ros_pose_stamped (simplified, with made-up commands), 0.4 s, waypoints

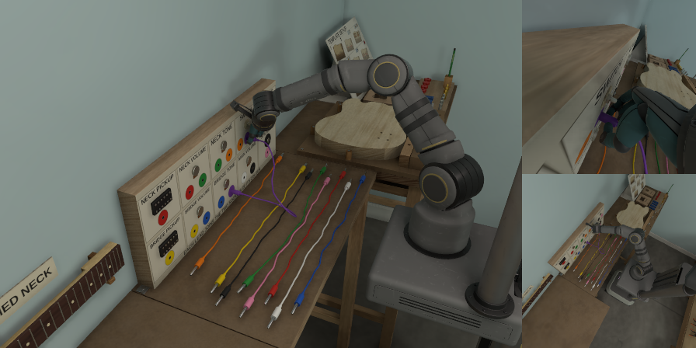R 617 -146 156, 48 6 -88, -3 -100 -8, 4, tips 9 27 89, 15 49 93, 5 38 53. Base. Camera 65 917 797, 37 -76 -53, -90 -43 -2
pose: {position: {x: 0.6174, y: -0.1459, z: 0.1562}, orientation: {x: -0.969, y: 0.024, z: -0.245, w: 0.037}}
gripper: {position: 0.0040}
thumb: {thumb_x: 0.0094, thumb_y: 0.0268, thumb_z: 0.0890}
index: {index_x: 0.0150, index_y: 0.0490, index_z: 0.0928}
middle: {middle_x: 0.0052, middle_y: 0.0378, middle_z: 0.0526}
base: {forward: 0.0000, left: 0.0000, turn_left: 0.000}

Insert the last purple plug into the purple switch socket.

pose: {position: {x: 0.6086, y: -0.1476, z: 0.1751}, orientation: {x: -0.969, y: 0.023, z: -0.243, w: 0.038}}
gripper: {position: 0.0194}
thumb: {thumb_x: 0.0114, thumb_y: 0.0139, thumb_z: 0.0900}
index: {index_x: 0.0140, index_y: 0.0638, index_z: 0.0906}
middle: {middle_x: 0.0052, middle_y: 0.0368, middle_z: 0.0576}
base: {forward: 0.0000, left: 0.0004, turn_left: -0.001}
